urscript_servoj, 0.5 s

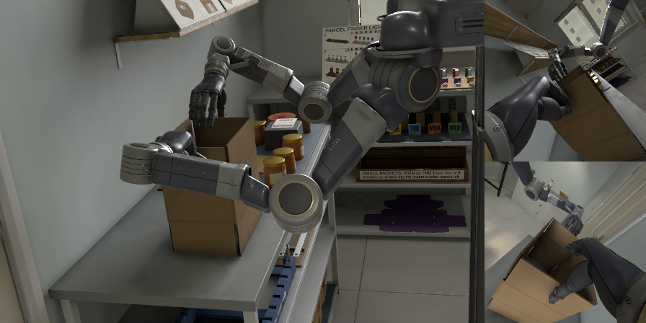R joints 17 60 -23 64 81 -101 -61, 553 -75 268, -1 34 -94, -1 94 34, 96, tips 15 -12 123, 22 106 124, 4 106 125, -13 107 122, -28 104 102. L joints 38 58 -46 57 115 -93 -79, 544 144 240, 1 -64 -77, 0 77 -64, 0, tips 15 -42 125, 21 -53 126, 4 -52 125, -12 -51 122, -27 -53 109. Torso joints 564. Base. Camera 80 1292 668, 27 -90 -33, -96 -25 -11
servoj([0.2954, 1.0534, -0.4040, 1.1151, 1.4168, -1.7619, -1.0690]) # right
rq_move(0) # right
set_thumb([0.015, -0.012, 0.123]) # right
set_index([0.022, 0.106, 0.124]) # right
set_middle([0.004, 0.106, 0.125]) # right
set_ring([-0.013, 0.107, 0.122]) # right
set_little([-0.028, 0.104, 0.102]) # right
servoj([0.6690, 1.0055, -0.7956, 0.9987, 2.0103, -1.6224, -1.3800]) # left
rq_move(255) # left
set_thumb([0.015, -0.042, 0.125]) # left
set_index([0.021, -0.053, 0.126]) # left
set_middle([0.004, -0.052, 0.125]) # left
set_ring([-0.012, -0.051, 0.122]) # left
set_little([-0.027, -0.053, 0.109]) # left
set_torso([0.564])
set_base([0.000, 0.000, 0.0000])

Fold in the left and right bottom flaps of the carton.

servoj([0.2332, 1.0444, -0.4162, 1.1148, 1.3922, -1.7006, -1.0429]) # right
rq_move(2) # right
set_thumb([0.016, -0.010, 0.124]) # right
set_index([0.021, 0.106, 0.125]) # right
set_middle([0.004, 0.107, 0.125]) # right
servoj([0.6345, 0.9786, -0.8270, 1.0647, 2.0028, -1.5361, -1.3397]) # left
set_thumb([0.016, -0.055, 0.120]) # left
set_index([0.021, -0.044, 0.123]) # left
set_middle([0.005, -0.050, 0.124]) # left
set_base([0.000, 0.000, -0.0001])
